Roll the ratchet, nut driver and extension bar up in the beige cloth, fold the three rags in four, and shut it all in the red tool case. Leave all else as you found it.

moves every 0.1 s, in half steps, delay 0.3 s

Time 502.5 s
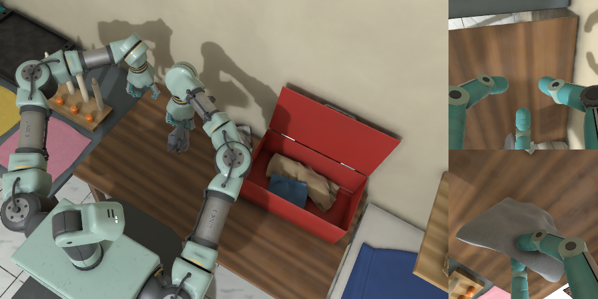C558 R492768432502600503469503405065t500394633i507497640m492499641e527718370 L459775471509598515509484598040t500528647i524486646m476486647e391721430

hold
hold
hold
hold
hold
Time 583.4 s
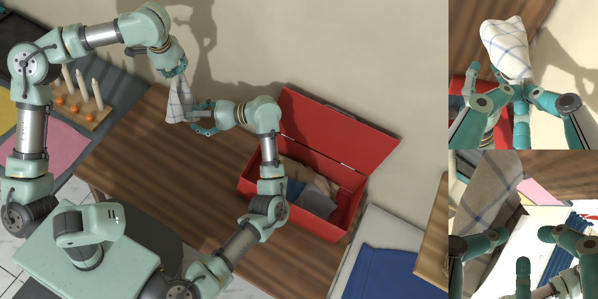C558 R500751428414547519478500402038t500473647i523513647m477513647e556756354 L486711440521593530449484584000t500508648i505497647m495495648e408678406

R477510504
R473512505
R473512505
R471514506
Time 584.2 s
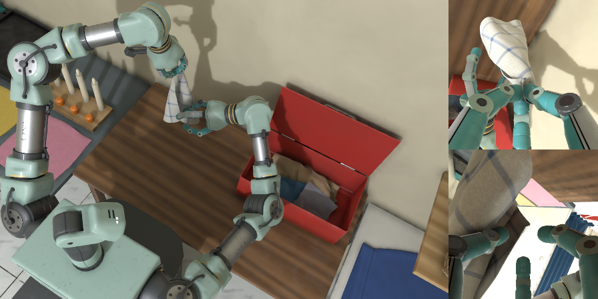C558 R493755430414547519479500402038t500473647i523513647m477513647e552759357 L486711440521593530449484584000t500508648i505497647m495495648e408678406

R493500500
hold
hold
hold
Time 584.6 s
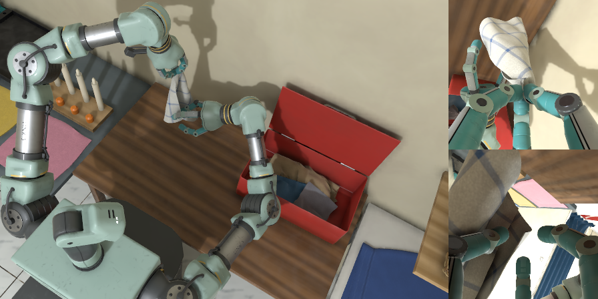C558 R491756431414547519479500402038t500473647i523513647m477513647e551760357 L486711440521593530449484584000t500508648i505497647m495495648e408678406

hold
hold
hold
hold
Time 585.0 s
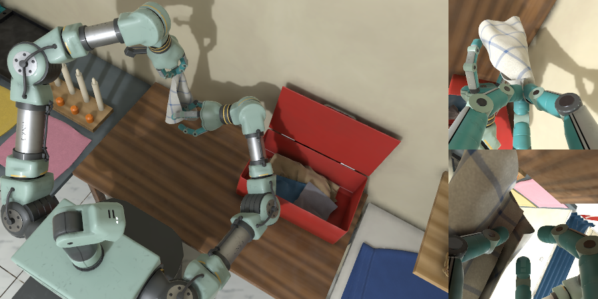C558 R491756431414547519479500402038t500473647i523513647m477513647e551760357 L486711440521593530449484584000t500508648i505497647m495495648e408678406

hold
hold
hold
hold
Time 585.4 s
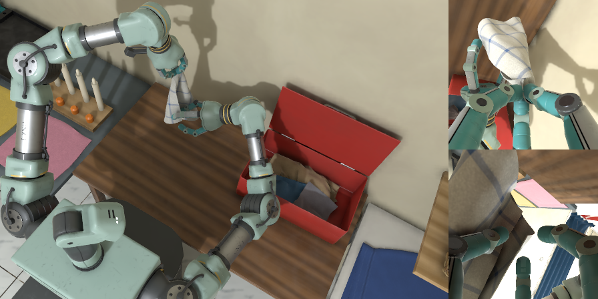C558 R491756431414547519478500402038t500473647i523513647m477513647e551760357 L486711440521593530449484584000t500508648i505497647m495495648e408678406

hold
hold
hold
hold
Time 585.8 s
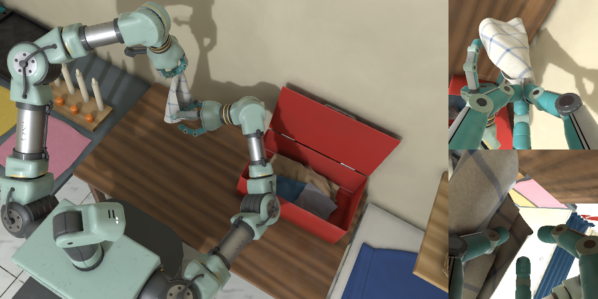C558 R491756431414547519478500402038t500473647i523513647m477513647e551760357 L486711440521593530449484584000t500508648i505497647m495495648e408678406

hold
hold
hold
hold
hold
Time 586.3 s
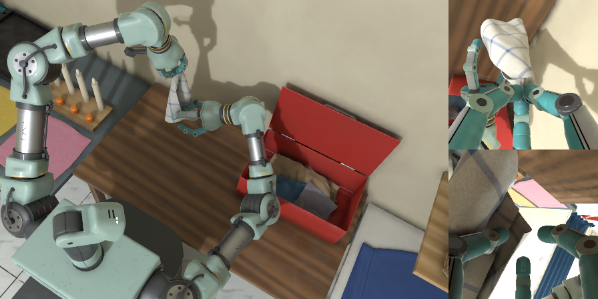C558 R491756431414547519478500402038t500473647i523513647m477513647e551760357 L486711440521593530449484584000t500508648i505497647m495495648e408678406

hold
hold
hold
hold
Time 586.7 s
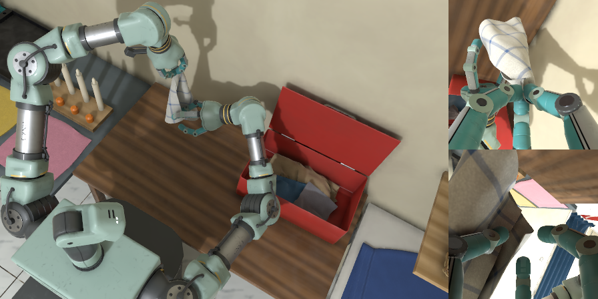C558 R491756431414547519478500402038t500473647i523513647m477513647e551760357 L486711440521593530449484584000t500508648i505497647m495495648e408678406

hold
R498498497t500505500i495498500m505497500
R496498498
Rt500505500i495497500m505497500
Rt500505500i495497500m505497500
Rt500505500i495497500m505497500
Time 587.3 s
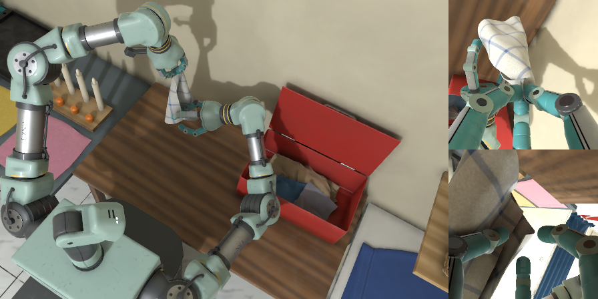C558 R491756431414547519479500402033t500476647i522513647m479512647e551761357 L486711440521593530449484584000t500508648i505497647m495495648e408678406

Rt500505500i495497500m505497500
Rt500505500i495497500m505497500
Rt500505500i495497500m505497500
Rt500505500i495497500m505497500
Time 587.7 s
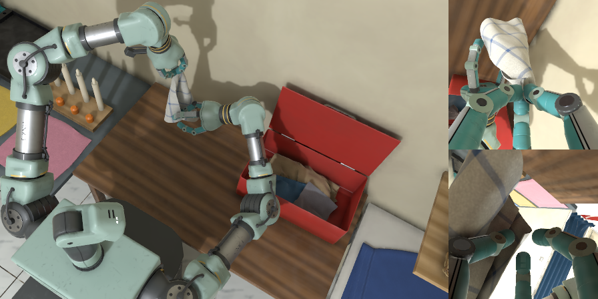C558 R490756431414547519478500402020t500482647i516509647m485509647e551761357 L486711440521593530449484584000t500508648i505497647m495495648e408678406

Rt500505500i495497499m505497499
Rt500505500i495497499m505497499
Rt500505500i495497500m505497500
Rt500505500i496497500m505497500
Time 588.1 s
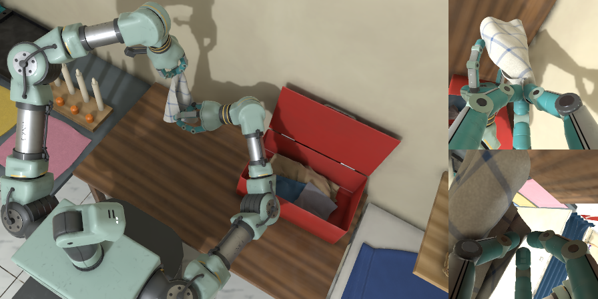C558 R490756431414547519478500402007t500488647i510506647m491505647e551761357 L486711440521593530449484584000t500508648i505497647m495495648e408678406

Rt500506499i494496499m506496499
Rt500508498i493496498m507496498
Rt500507497i492496496m508495496
Rt500514493i484491490m516490490
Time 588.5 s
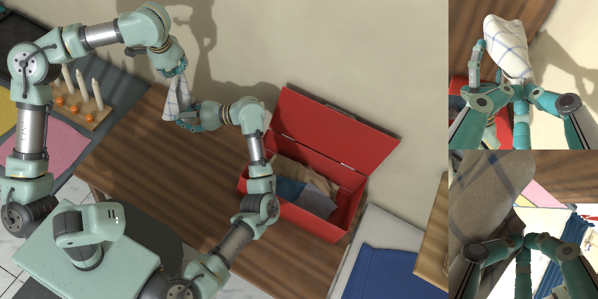C558 R490756431414547519478500402002t500491648i508505648m493504649e551761357 L486711440521593530449484584000t500508648i505497647m495495648e408678406

Rt500520489i477486483m524486483
Rt500521487i475485481m525485481
R499500498
Rt500520488
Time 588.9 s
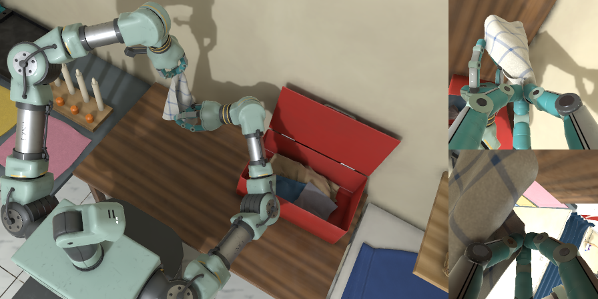C558 R490756431414547519479500402000t500493648i507505649m494504649e551760357 L486711440521593530449484584000t500508648i505497647m495495648e408678406

hold
hold
hold
hold
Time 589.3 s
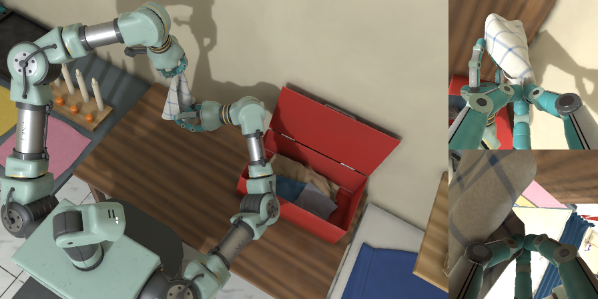C558 R490757431414547519478500402000t500493648i505505648m493504650e551761357 L486711440521593530449484584000t500508648i505497647m495495648e408678406

hold
hold
hold
hold
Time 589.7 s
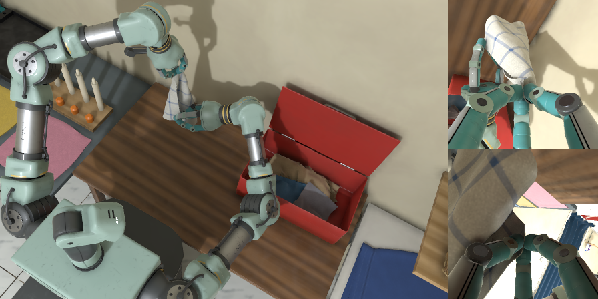C558 R490757431414547519478500402000t500493648i505505648m493504650e551761357 L486711440521593530449484584000t500508648i505497647m495495648e408678406

hold
hold
hold
hold
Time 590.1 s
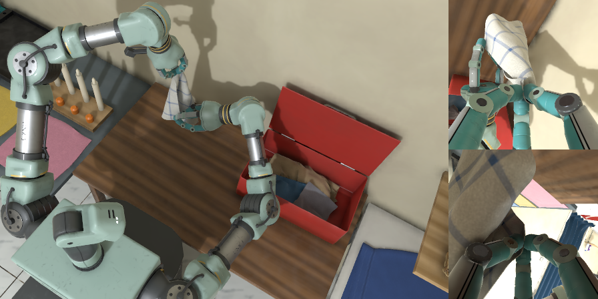C558 R490757431414547519478500402000t500493648i505505648m493504650e551761357 L486711440521593530449484584000t500508648i505497647m495495648e408678406

hold
R500496496 L498498497499496498500
R500494493501500497500 L495498496498492497500
R502492487501502495500 L491500493496482493500
R503492482502504492500 L489500490495474491500
R504490479501506490500 L486502488491466489500
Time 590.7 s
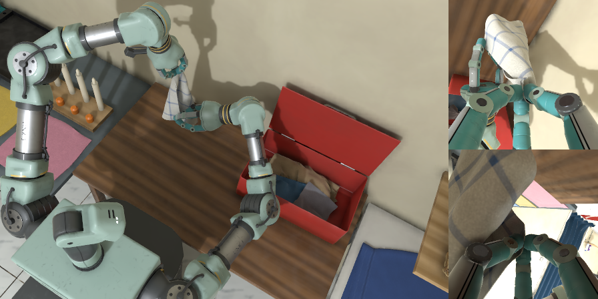C558 R490756430414547519478500402000t500493648i505505648m493504650e551761357 L486711440522593530447485584000t500508648i505497647m495495648e408678406

R505488476500506488500 L485502486490462487500
R506486475500506488500 L483502487487458487500
R506488475500506488500 L483504487487456487500
R506488475500508488500 L483504487487456487500e486486488
